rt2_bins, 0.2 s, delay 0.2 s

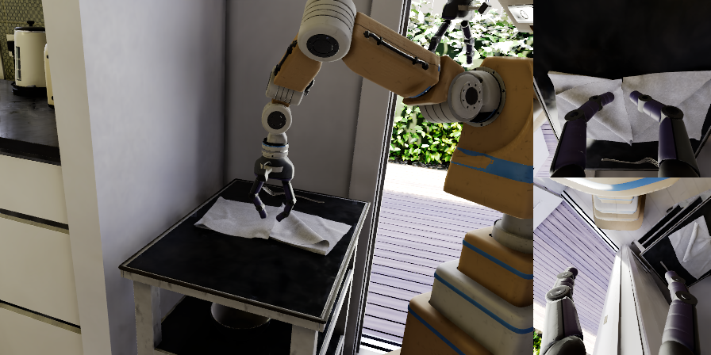R 281 44 1110, 0 0 -100, 0 100 0, 126, tips 0 -74 146, 0 74 147. L 263 547 748, 0 -1 -100, 68 74 0, 22, tips 0 19 146, 0 -19 146. Camera -581 973 1182, 85 -41 -34, -42 -91 5

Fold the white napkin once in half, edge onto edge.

0 128 128 128 128 128 128 0 128 128 128 128 128 128 127 129 126 122 131 152 210 128 128 128 128 128 128
